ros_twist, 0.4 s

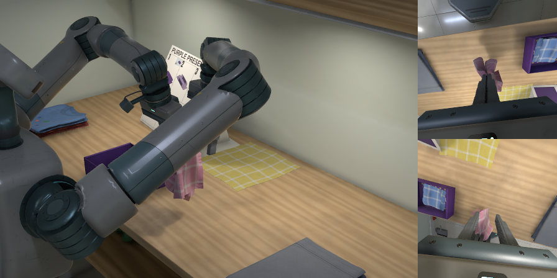R 580 13 1004, -13 8 -99, 9 -99 -9, 46. L 494 21 1001, 24 0 -97, -1 100 0, 2. Base. Camera -381 -1306 1754, 54 73 -41, 79 -61 -3

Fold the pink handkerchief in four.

right_twist: {linear: {x: 0.020, y: -0.031, z: 0.011}, angular: {x: 0.28, y: -0.13, z: 0.29}}
right_gripper: {position: 0.046}
left_twist: {linear: {x: 0.000, y: 0.000, z: 0.000}, angular: {x: 0.00, y: 0.00, z: 0.00}}
left_gripper: {position: 0.000}
cmd_vel: {linear: {x: 0.000, y: 0.000}, angular: {z: 0.000}}
